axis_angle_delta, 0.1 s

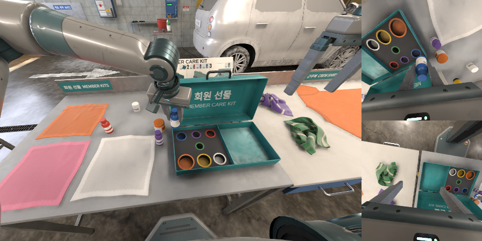R 410 -440 1161, 0 0 -100, 0 100 0, 128. L 496 -32 1006, 29 -11 -95, 36 93 0, 38. Base. Head -7 45. Camera 135 -12 1349, 70 -8 -71, -12 -99 0

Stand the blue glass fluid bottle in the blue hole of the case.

right position: 0.0 0.0 0.0; rotation: 0.15 -0.98 -0.09 0.1
left position: 0.0 -2.5 -3.7; rotation: -0.38 -0.36 0.85 0.6; gripper: 3.5
base: 0.0 0.0 0.0
